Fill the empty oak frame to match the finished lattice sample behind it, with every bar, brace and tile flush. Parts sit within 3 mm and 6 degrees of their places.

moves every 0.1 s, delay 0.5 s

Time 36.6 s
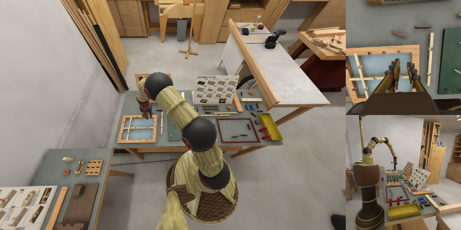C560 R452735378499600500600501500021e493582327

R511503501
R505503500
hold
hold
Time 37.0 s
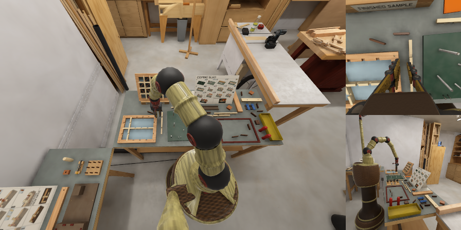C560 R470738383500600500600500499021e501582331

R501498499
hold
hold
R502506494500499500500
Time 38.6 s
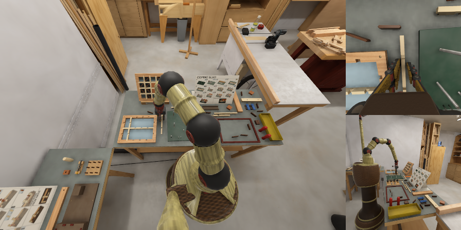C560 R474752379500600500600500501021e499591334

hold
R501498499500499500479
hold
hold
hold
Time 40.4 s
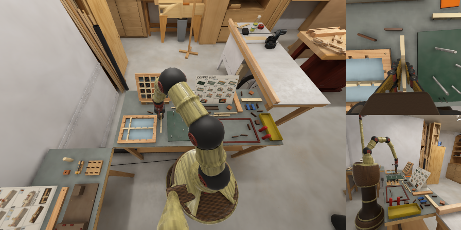C560 R470737377498600500600502501011e500581329

R467514483498500504500
R474512486499500504500
R481509489499500503500
R488507492499500503500
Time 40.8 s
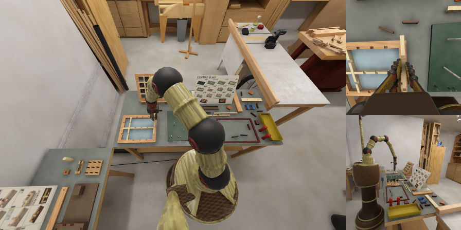C560 R455734371494600497600506501011e495578324

R494505496
R499504498
R501502499
hold
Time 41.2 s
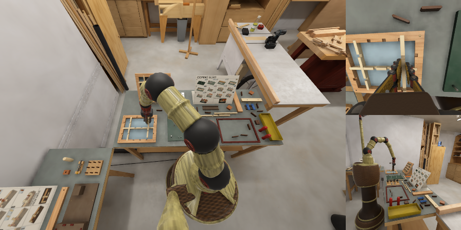C560 R444740365490599496599510501011e489583322

hold
hold
R501503499
R501508500
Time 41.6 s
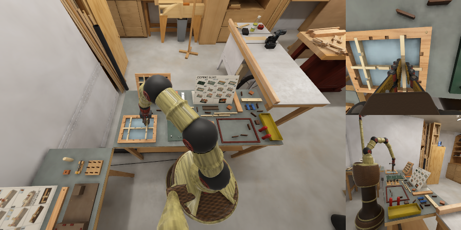C560 R442742364488599495599512501011e487585323

R502508501
R502503502
R501500501503501501500
R501500499505501501500
R501499498
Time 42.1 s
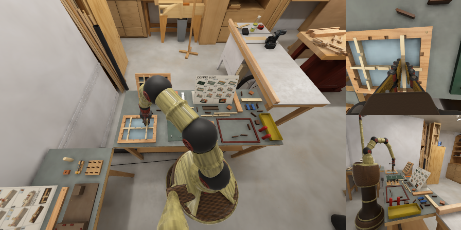C560 R442744364488599495599512501011e487587323

R501499497
R501501498
R501504499
R501505500
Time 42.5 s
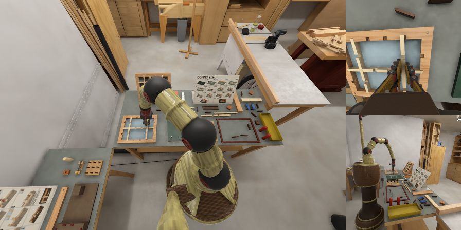C560 R442746364488599498599512501011e487587323

R502504499
R503501499501500500500
R504499499
R505499499
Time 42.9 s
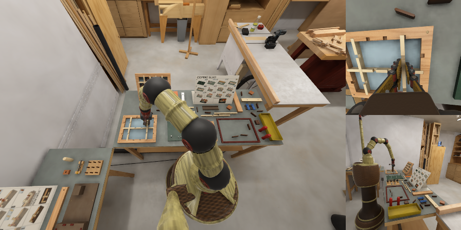C560 R442747364488599499599512501011e486588323

R504499499
R502500499500500498500
R501502499500500495500
R500503499500500492500
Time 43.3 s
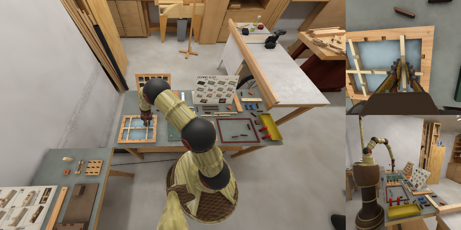C560 R443748364488599499599512501011e486589323

R500503499500500491500
R500502499500500494500
R500501499501500497500
R500499499
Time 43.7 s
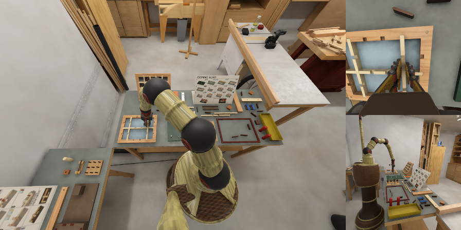C560 R443749365491600499600509501011e485589324

hold
hold
R500499499500500500510
R500499499500500500507
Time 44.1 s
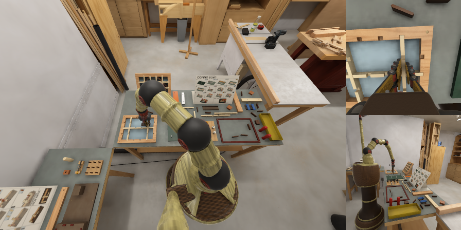C560 R443750364500600499600500501011e481592323

hold
hold
hold
hold
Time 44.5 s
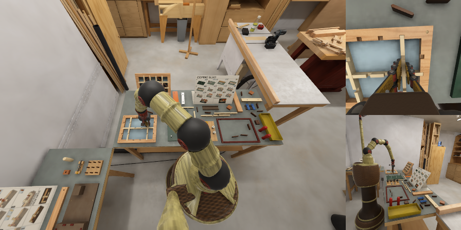C560 R442750364500600499600500501011e480592323

hold
hold
R501489500
R503479500500499500504
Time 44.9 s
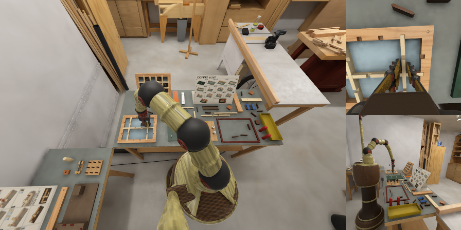C560 R442751364500600499600500501018e481592323

R513469502501497500500
R526467502500493500500
R539467506500490500500
R548469507500487500500
R552472508500486500500
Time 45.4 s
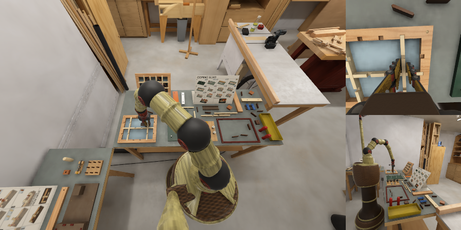C560 R442747364500600499600500501018e482589322

R553474508500485499500
R554480509500485499500
R556486509500484499500
R558493509499484499500
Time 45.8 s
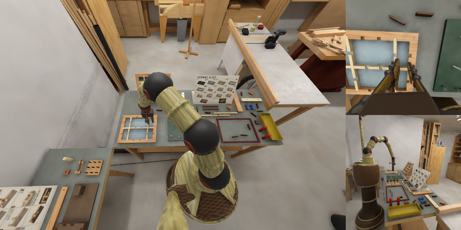C560 R456735367500600500599500514022e492577321

R559496509500484498500
R560499509500484499500
R559498509500484499500
R559499509500484499500
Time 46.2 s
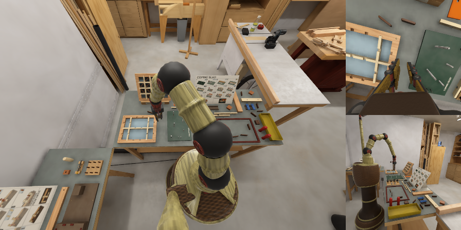C560 R476727370499600500594501534022e505568321

R559499509501484499500
R559499509501484499500
R559498510500484499494
R559499509500484498500
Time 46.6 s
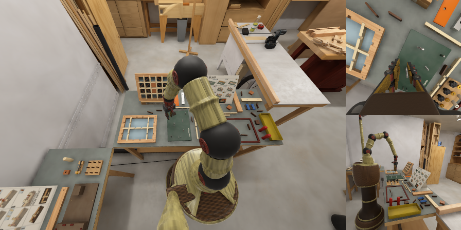C560 R499726374499600499584501554022e518566324

R559499509500484498500
R559499509501483499500
R559499510501483499500
R559499509500484499500
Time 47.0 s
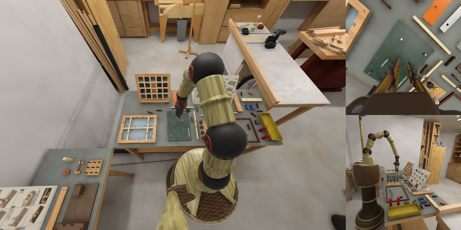C560 R522726377499600500570501572022e531565326

R559499509500484499500
R559500510500484499500
R558502509501484499500
R557507509501484498500
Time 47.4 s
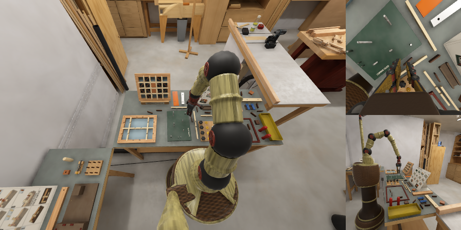C560 R545726381499600500551500586016e545566328

R555513508500485498500
R553518509500485499500
R550519508500486499500
R543517507501488499500
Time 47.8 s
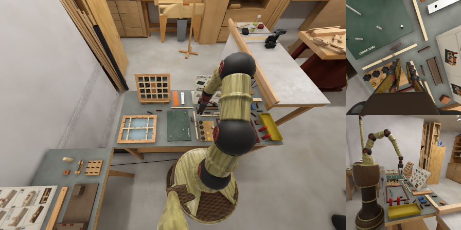C560 R568727385499600500531501595016e558569329

R535513505501490498500
R525509503501492499500
R516507502500495499500
R508505501
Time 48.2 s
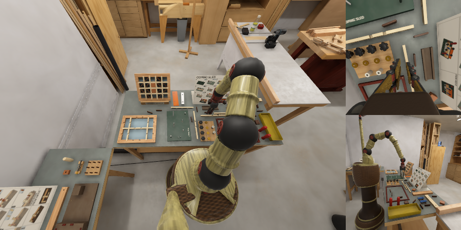C560 R592735388499600499508501600016e570577333

R502504500500499499500
R500501500
hold
hold
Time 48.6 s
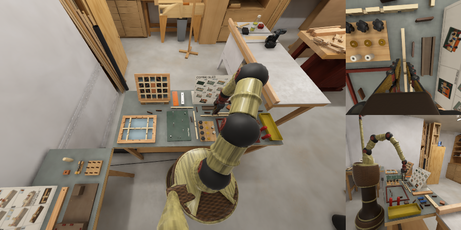C560 R600739390499600500499500600016e577583335

hold
hold
hold
R497499499
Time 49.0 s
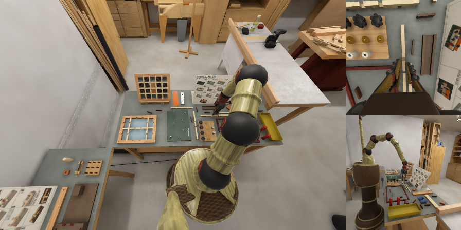C560 R602740390500600500498500600016e578584336

hold
R497498498
hold
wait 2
R508506499
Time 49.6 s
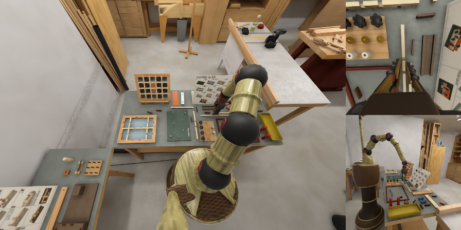C560 R601740390500600500498500600016e577584336

R515513499
R516518499
R511517499501501500500
R505516499
R501514498
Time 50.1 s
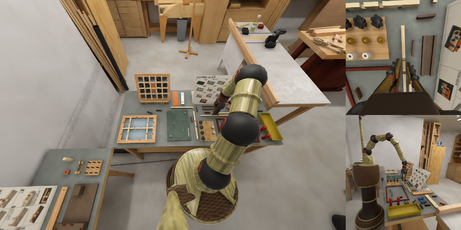C560 R602741390500600500498500600016e578585336

R498510498
R499507499
R499503499
hold
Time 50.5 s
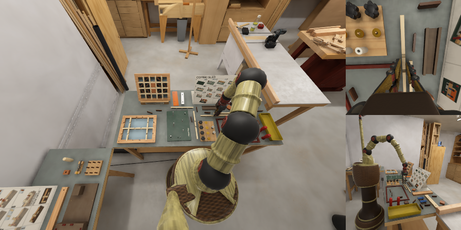C560 R606748390499600500499500600016e582591338

hold
R499498499
R499498500500500500484
hold
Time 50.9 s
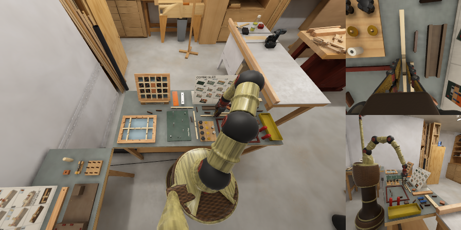C560 R607753390500600500499500600016e583594339

hold
hold
hold
hold
R500496499
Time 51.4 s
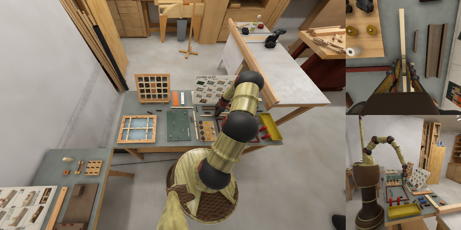C560 R607753390500600500499500600016e583594339

R500489498
R499479497
R495466496
R490457496
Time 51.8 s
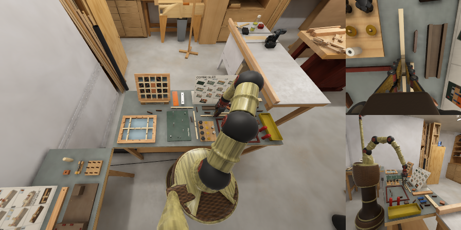C560 R607753390500600500499500600011e583594339

R475457493499500500500
R461464489
R450470486498500500500
R447473486
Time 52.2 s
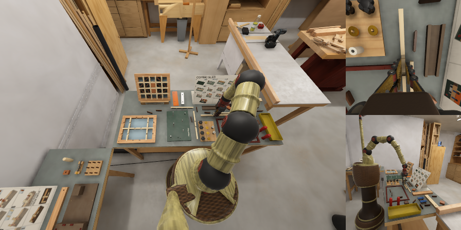C560 R606746390500600501499499600011e581588336

R446477485498500500500
R446482484
R444489484
R443494484499499501500
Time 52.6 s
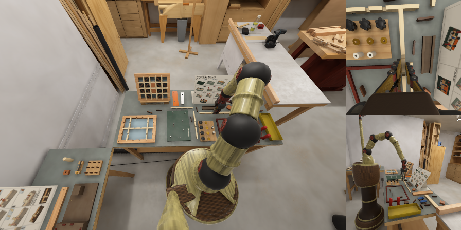C560 R595733387500600500499500600011e571575331

R442498484498500501500
R441499484
R441499484498500500500
R442499484
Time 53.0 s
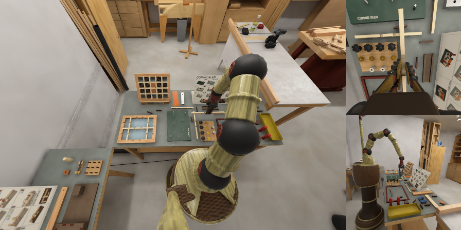C560 R572724381501600498499502600011e559566327

R442499484
R442499483499500501500
R442498484
R443499484498500501500
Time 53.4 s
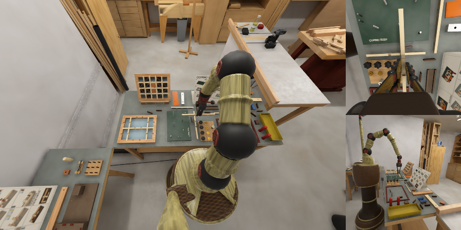C560 R552724376502600496499504600011e545563325

R443500484
R443500484
R442499484499500501500
R442498484
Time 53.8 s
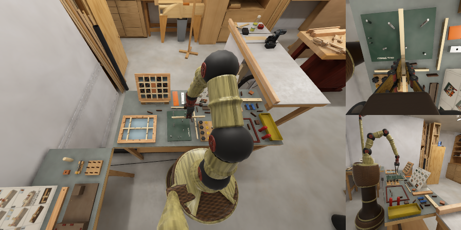C560 R529724370503600495499505600011e532562322

R443498484498500501500
R444499484
R443499485
R443499484498500501500
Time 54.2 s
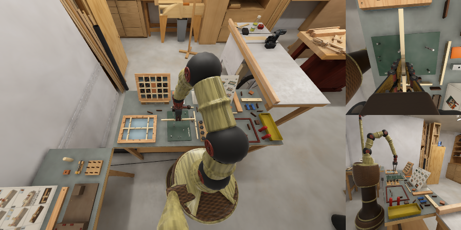C560 R506724364503600494499506600011e519563319

R443498485
R443499484498500501500
R443501485
R444504484
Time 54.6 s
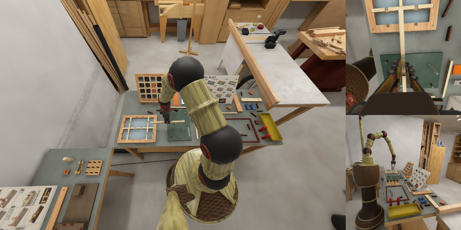C560 R484724358504600492499508600011e506564316

R446512485499500501500
R447519485498500501500
R450525486
R453525487
